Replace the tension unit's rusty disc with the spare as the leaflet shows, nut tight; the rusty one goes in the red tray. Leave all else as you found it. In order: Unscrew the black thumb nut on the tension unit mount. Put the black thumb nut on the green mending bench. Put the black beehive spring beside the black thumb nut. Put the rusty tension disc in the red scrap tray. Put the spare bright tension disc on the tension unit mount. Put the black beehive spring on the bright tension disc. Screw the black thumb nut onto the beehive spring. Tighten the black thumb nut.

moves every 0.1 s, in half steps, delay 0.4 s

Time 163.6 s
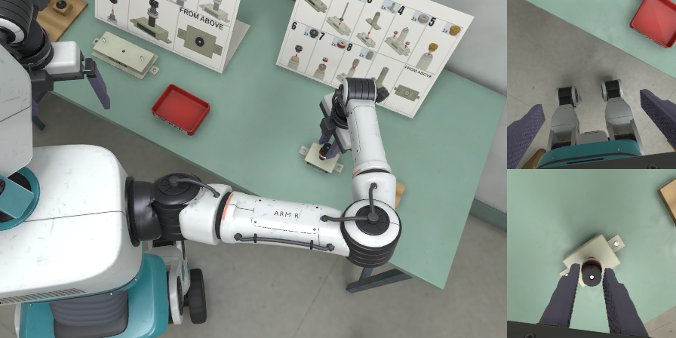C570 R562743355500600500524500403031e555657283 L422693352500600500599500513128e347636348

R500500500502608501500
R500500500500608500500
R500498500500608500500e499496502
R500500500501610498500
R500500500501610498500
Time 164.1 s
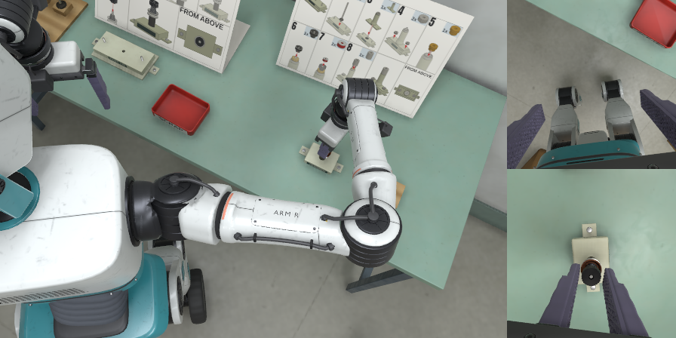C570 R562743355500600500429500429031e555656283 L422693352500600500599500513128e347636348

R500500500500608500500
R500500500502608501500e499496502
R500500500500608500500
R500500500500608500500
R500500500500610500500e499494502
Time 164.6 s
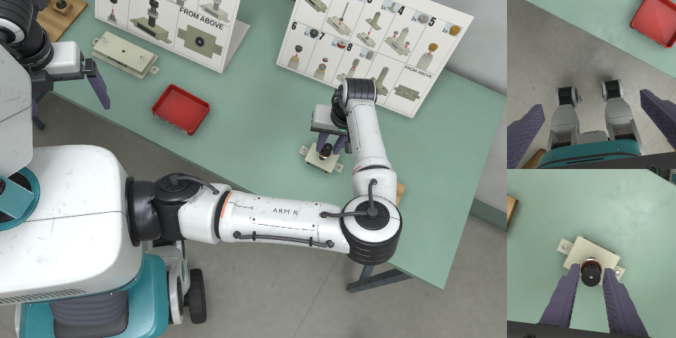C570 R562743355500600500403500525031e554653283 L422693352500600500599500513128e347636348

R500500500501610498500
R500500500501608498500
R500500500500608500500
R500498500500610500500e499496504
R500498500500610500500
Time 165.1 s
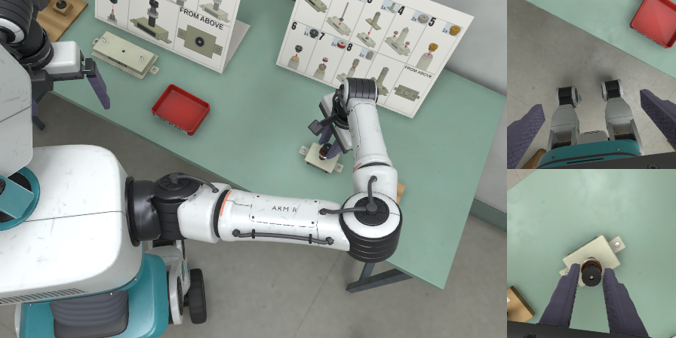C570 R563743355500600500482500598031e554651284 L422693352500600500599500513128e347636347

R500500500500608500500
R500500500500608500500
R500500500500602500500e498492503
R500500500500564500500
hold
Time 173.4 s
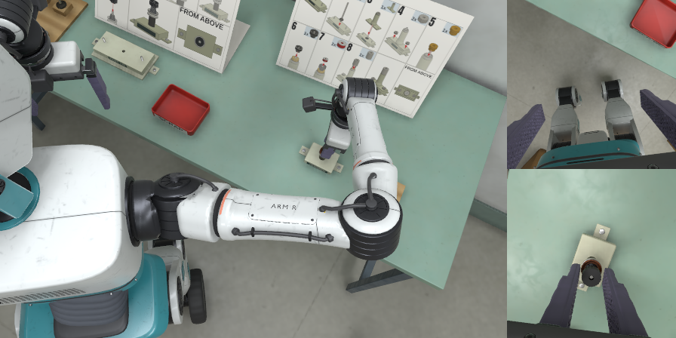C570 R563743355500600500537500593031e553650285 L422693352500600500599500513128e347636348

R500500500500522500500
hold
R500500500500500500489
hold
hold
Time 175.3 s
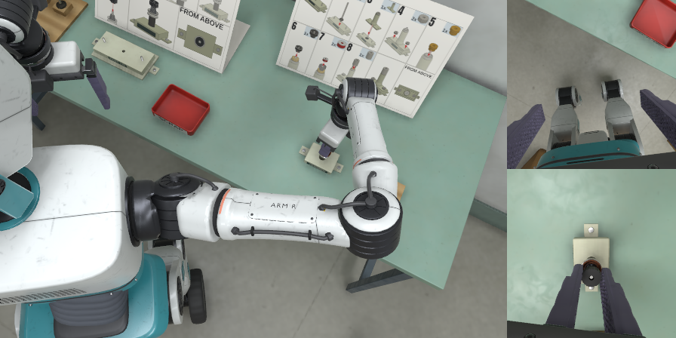C570 R563743355500600500541500591024e553650284 L422693352500600500599500513128e347636348

R500500500498392499500
R500500500498392499500
R500500500498392499500
R500500500498392499500e503512500
R500500500498390499500
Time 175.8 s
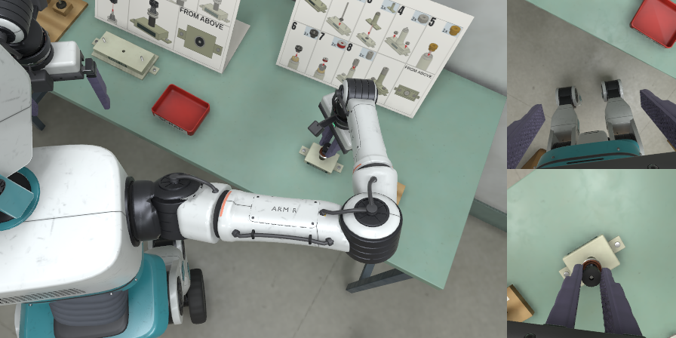C570 R562743355500600500452500588024e554652283 L422693352500600500599500513128e347636348

R500500500498390499500
R499500502498392499500
R499500502498392499500e503512500
R499502502500390500500
R499502502500390500500
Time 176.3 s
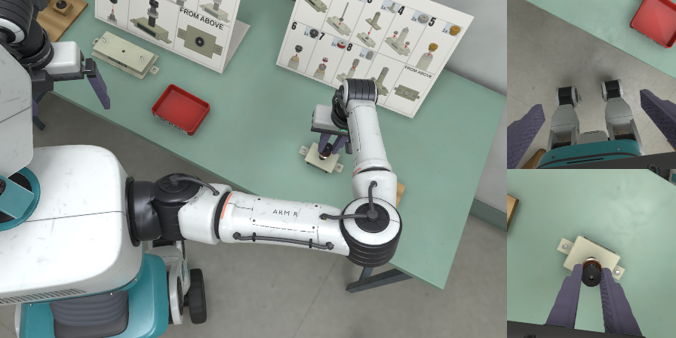C570 R563743354500600501400500493024e554654283 L422693352500600500599500513128e347636348

R499502502499392502500
R499502502499392502500
R499502502500392500500e502510497
R500502500500392500500
R500502500500390500500
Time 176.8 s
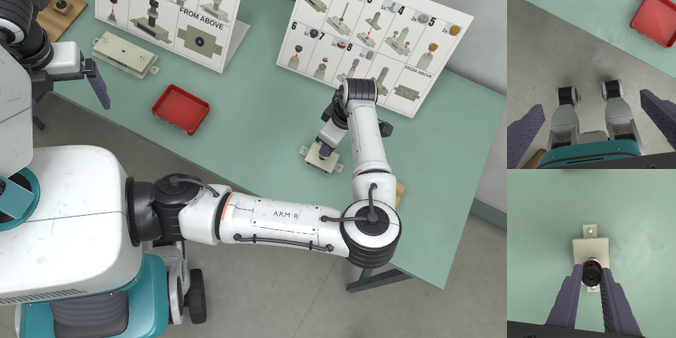C570 R563743355500600500445500416024e554656282 L422693352500600500599500513128e347636347

R500502500500390500500
R500502500498392499500e502510501
R500502500498392499500
R500502500498398499510
R500502500500438500507
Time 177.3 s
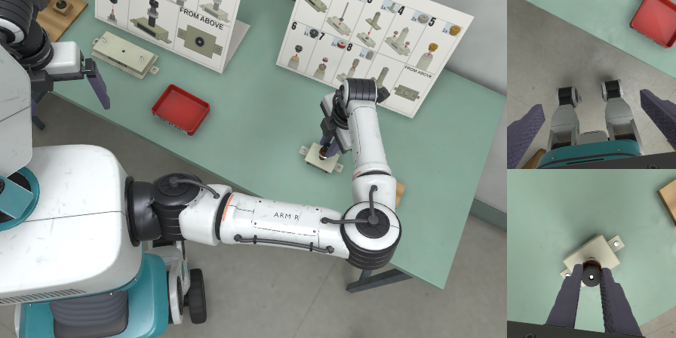C570 R563743355500600500544500410024e555657282 L422693352500600500599500513128e347636348

R500502500500478500500
hold
hold
hold
R500500500500508500500
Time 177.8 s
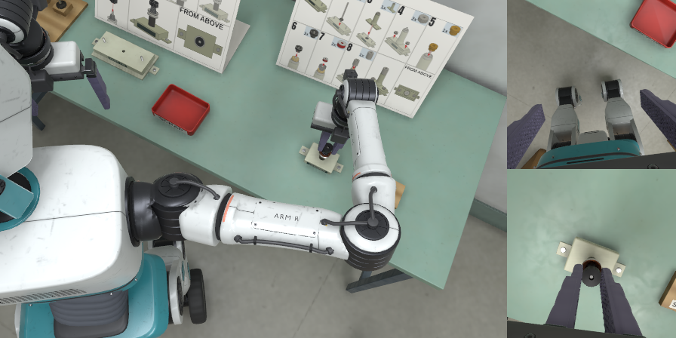C570 R563743355500600501597500477024e555658282 L421693352500600500599500513128e347636348

R500500500500546500500
R500500500500588500500e500500503
R500500500500606500500
R500500500500608500500
R500500500500608500500e500498500
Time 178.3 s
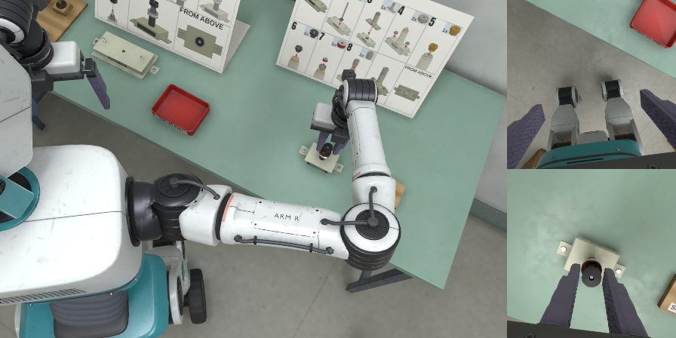C570 R563743355500600500597500476031e555658282 L422693352500600500599500513128e347636348

R500498500500608500500
R500500500502610501500
R500500500502610501500
R500500500500608500500e499494502
R500500500500608500500
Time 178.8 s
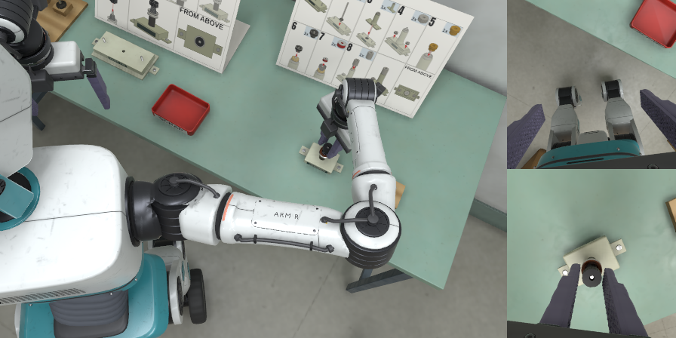C570 R562743355500600500529500404031e555657282 L422693352500600500599500513128e347636348

R500500500500608500500e500500500
R500498500501608498500
R500500500501608498500
R500500500500610500500
R500500500502610501500
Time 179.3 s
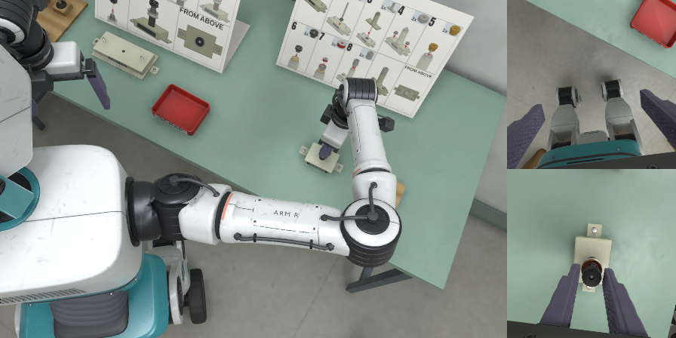C570 R563743355500600500433500426031e555656283 L422693352500600500599500513128e347636348

R500500500502608501500e498496499
R500500500500608500500
R500500500500608500500
R500500500500608500500e499494502
R500500500500608500500
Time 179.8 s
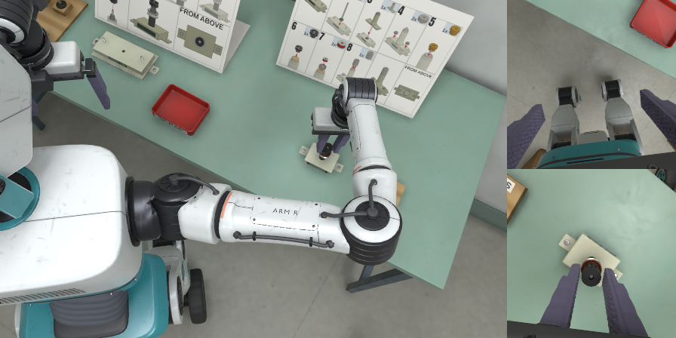C570 R563743355500600500400500510031e554653283 L422693352500600500599500513128e347636348

R500500500500610500500
R500500500500610500500
R500500500500608500500e499494502
R500500500500608500500
R500500500500608500500
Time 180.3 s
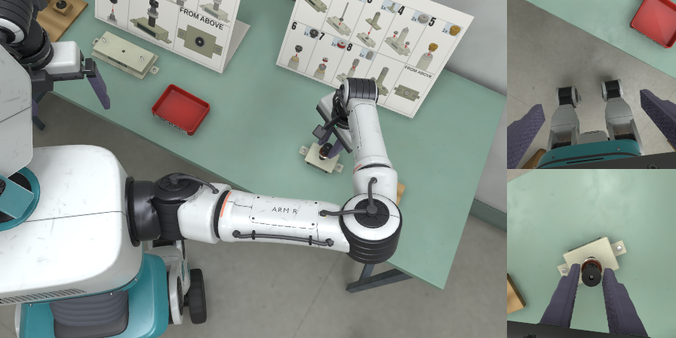C570 R563743355500600500466500594031e554651284 L422693352500600500599500513128e347636347

R500500500500608500500e498492503
R500500500500608500500
R500500500500602500500
R500500500500564500500
R497500500500522500500
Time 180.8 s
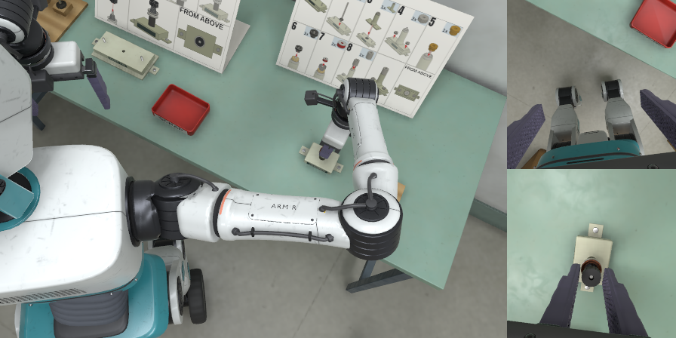C570 R563743355500600500555500583031e553649285 L422693352500600500599500513128e347636348

hold
R500500500500500500489
hold
hold
hold
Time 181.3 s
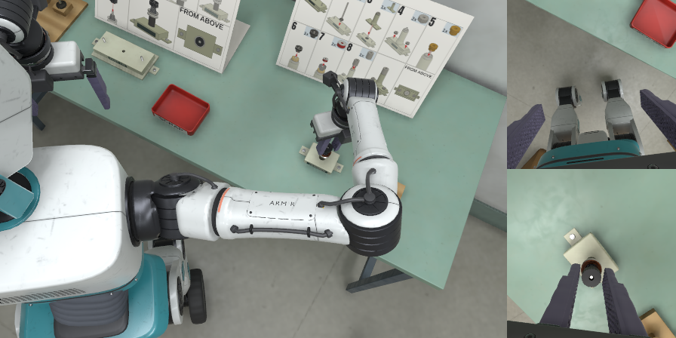C570 R562743355500600500596500528031e552647286 L422693352500600500599500513128e347636347

R500500500500498500493
hold
hold
hold
R500500500500456500500e504512495
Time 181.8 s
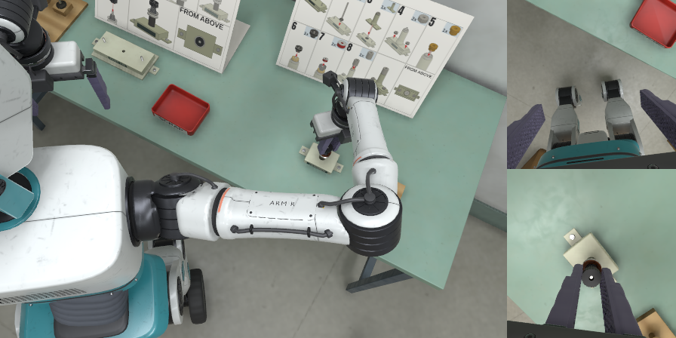C570 R563743355500600500596500528024e552647286 L422693352500600500599500513128e347636347

R500500500500410500500
R500500500498392499500
R500500500498392499500
R500500500500392500500
R500500500500392500500e504514495
R500500500500392500500
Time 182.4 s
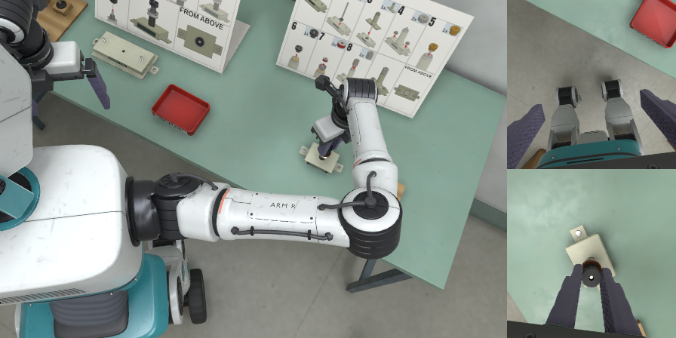C570 R562743355500600500581500558024e553649285 L422693352500600500599500513128e347636348

R500502500500390500500
R500502500500390500500
R500502500500392500500e503512500
R500502500498392499500
R502502501498392499500
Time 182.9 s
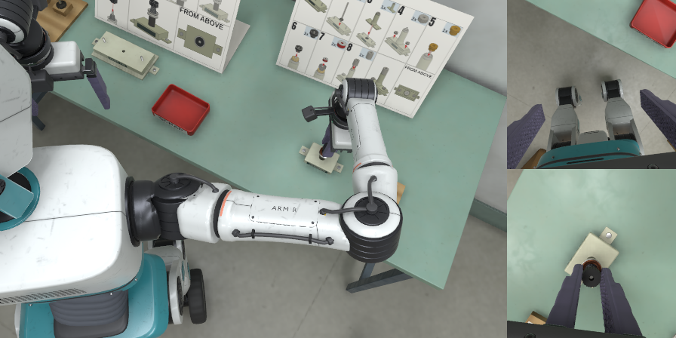C570 R562743355500600500492500600024e554651284 L422693352500600500599500513128e347636348

R500502500498392499500e503512500
R500502500498392499500
R499502502500390500500
R499502502500390500500
R499502502498392499500
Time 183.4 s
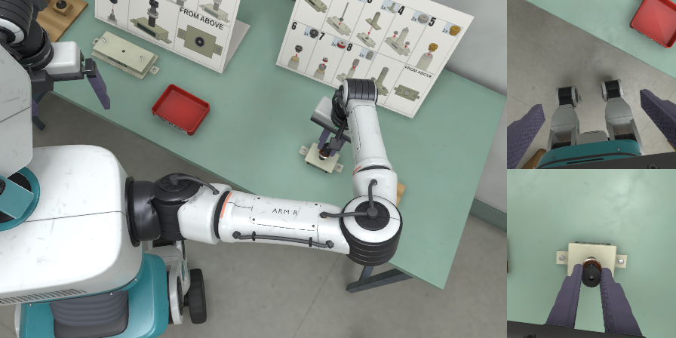C570 R563743354500600500410500544024e554653283 L422693352500600500599500513128e347636348

R499502502498392499500e503512500
R499502502500392500500
R499502502500392500500
R499502502499390502500
R499502502499390502500e503510500
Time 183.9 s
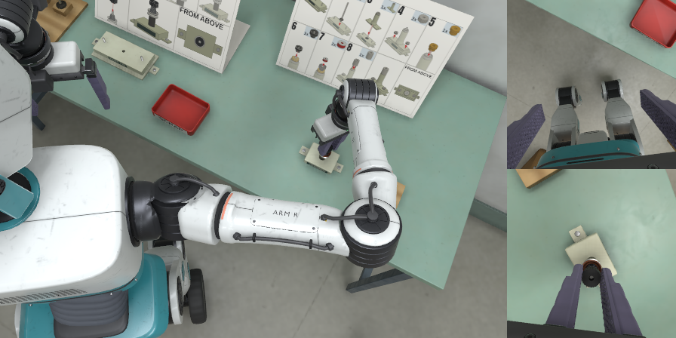C570 R563743354500600500416500446024e554654283 L422693352500600500599500513128e347636348

R497502500500392500500
R497502500500392500500
R497502500499392502500
R498502499497392500500e502510501
R498502499498392499500
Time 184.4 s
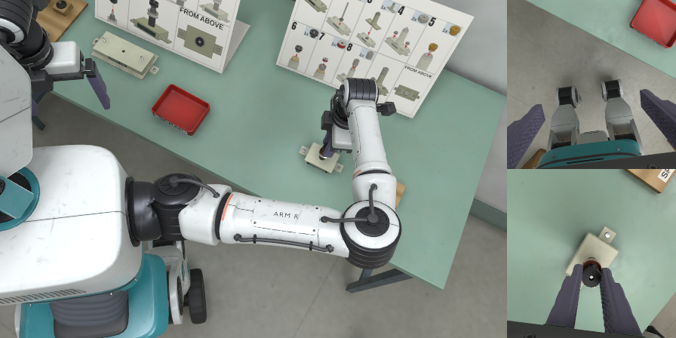C570 R563743355500600500503500400024e555657282 L422693352500600500599500513128e347636348

R498502499500398500510
R498502499500436500507
R498502499498478499500
hold
R502500501500508500500
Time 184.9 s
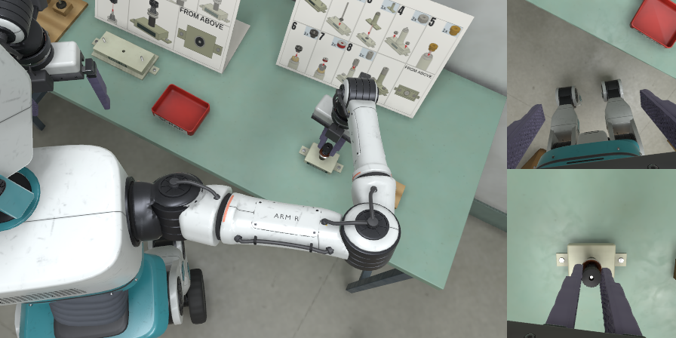C570 R563743355500600500587500451024e555658282 L422693352500600500599500513128e347636347

R502500501500546500500
R500500500500588500500e500498500
R500500500500606500500
R500500500502608501500
R500500500502608501500e500500497
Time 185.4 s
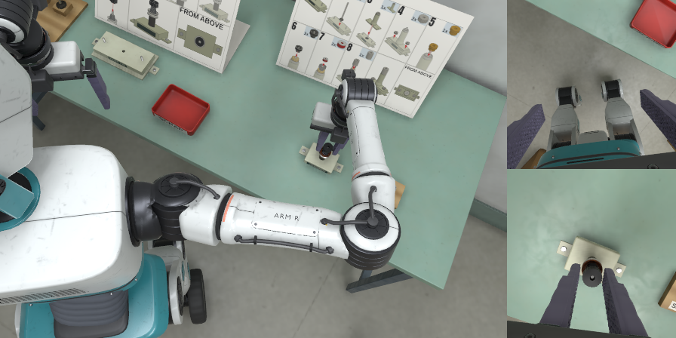C570 R562743355500600500596500471031e555658282 L422693352500600500599500513128e347636347

R500498500500610500500
R500500500500610500500
R500500500500608500500
R500500500500608500500
R500500500501610498500e498496499
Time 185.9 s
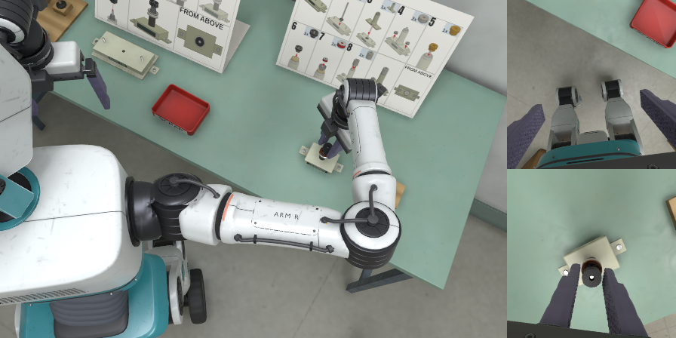C570 R562743355500600500538500407031e555657282 L422693352500600500599500513128e347636348

R500500500501610498500
R500498500500608500500
R500498500502608501500e499494502
R500500500502610501500
R500500500500610500500
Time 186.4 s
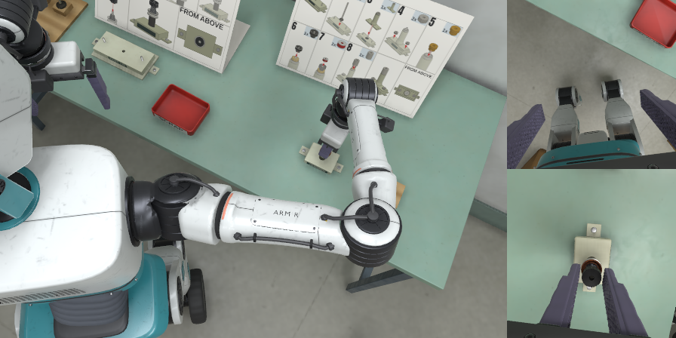C570 R562743355500600500439500421031e555655283 L422693352500600500599500513128e347636348

R500500500500608500500e499494502
R500500500501608498500
R500500500500608500500
R500500500500608500500e500498503
R500500500500610500500
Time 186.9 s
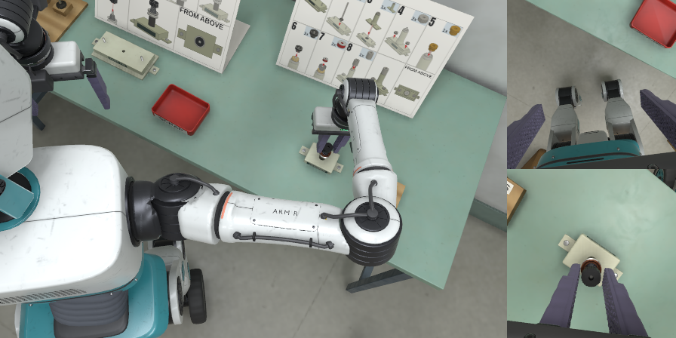C570 R562743355500600500401500512031e554653283 L422693352500600500599500513128e347636347

R500500500500610500500
R500500500500608500500
R500500500500608500500e499494502
R500500500500608500500
R500500500501608498500
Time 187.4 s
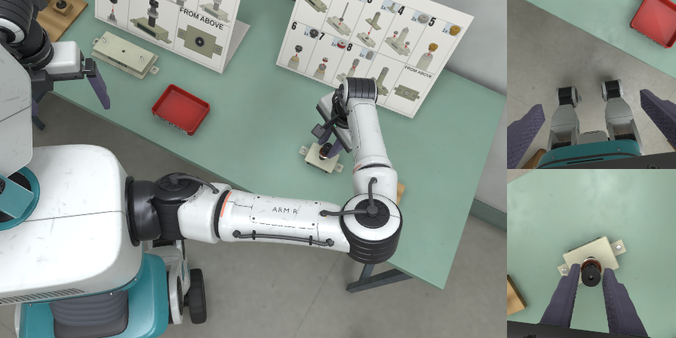C570 R563743355500600500469500595031e554651284 L422693352500600500599500513128e347636348

R500500500500610500500
R500498500500610500500e498494503
R500500500500602500500
R500500500500562500500
R500500500500522500500
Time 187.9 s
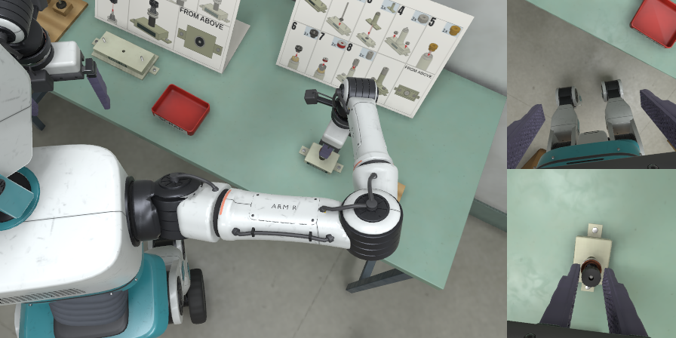C570 R562743355500600500565500576031e553648285 L422693352500600500599500513128e347636348

R500500500
R500500500500498500489
hold
hold
hold
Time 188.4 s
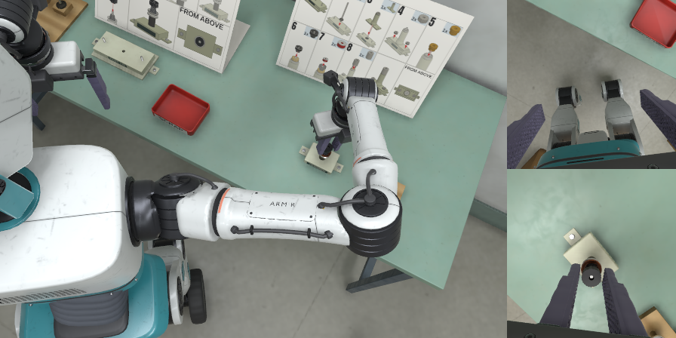C570 R563743355500600500597500526031e553647286 L422693352500600500599500513128e347636347

R500500500500500500493
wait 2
R500500500500454500500
R500500500500408500500
R500500500500394500500e504512495
R500500500500392500500
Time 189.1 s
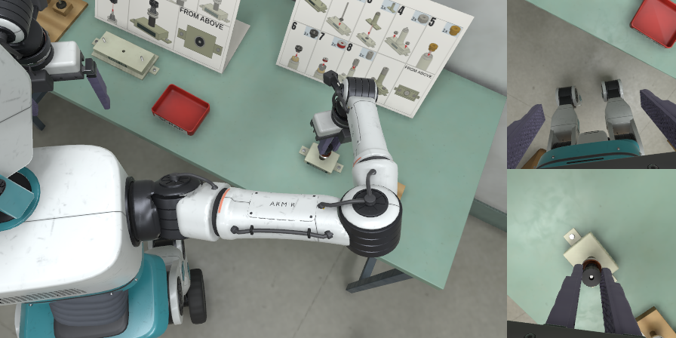C570 R563743355500600500596500527024e553647285 L422693352500600500599500513128e347636347

R500500500500390500500
R500500500500392500500e504516498
R500500500500392500500
R500500500498390499500
R500500500498390499500
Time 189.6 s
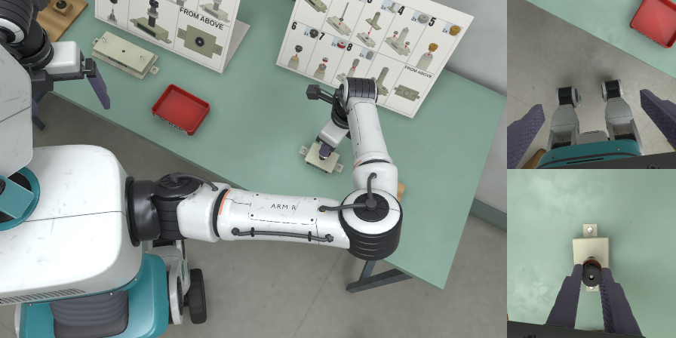C570 R563743355500600500543500590024e553650284 L422693352500600500599500513128e347636348

R500498500500392500500
R500498500499392502500e502512497
R500498500498390499500
R500498500498390499500
R500498500500392500500
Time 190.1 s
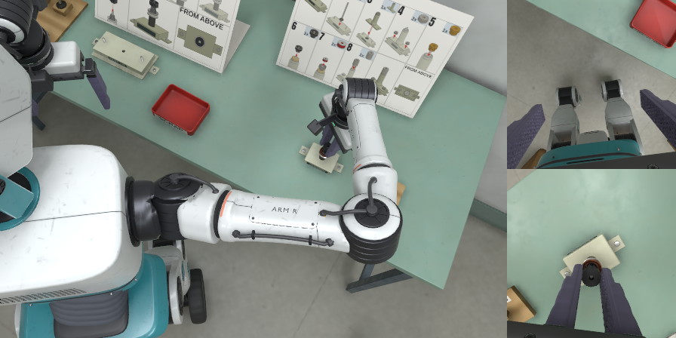C570 R563743355500600500445500583024e554652283 L422693352500600500599500513128e347636348

R500498500500392500500e502512497
R500498500498392499500
R500498500500390500500
R500498500500390500500
R500498500500392500500
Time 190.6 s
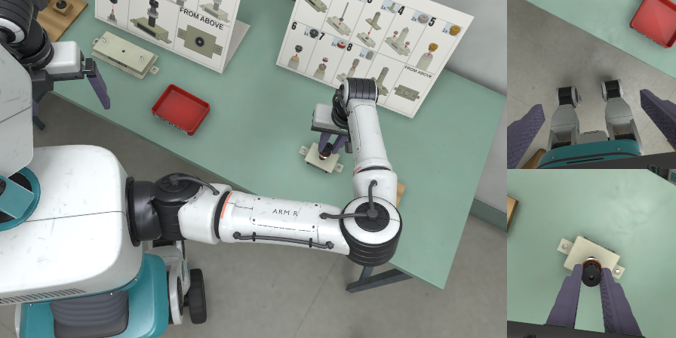C570 R563743355500600500400500506024e554653283 L422693352500600500599500513128e347636347

R500498500500392500500e502512497
R500498500498390499500
R500498500498390499500
R500496500500392500500
R500496500500392500500e501508498
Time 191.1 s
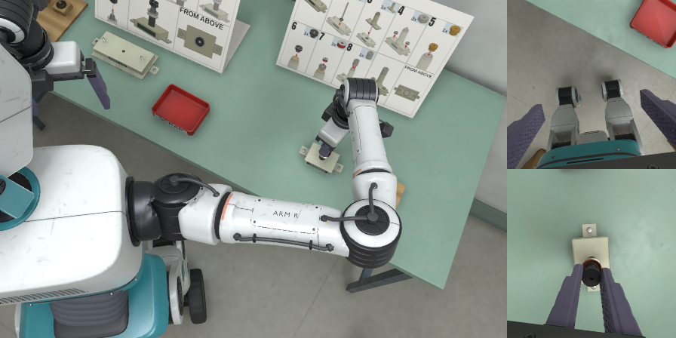C570 R563742355500600500444500417024e554655282 L422693352500600500599500513128e347636348

R500494500500392500500
R498494499500390500500
R500498500498390499500
R500498500498398499500e502510501
R500500500500438500500
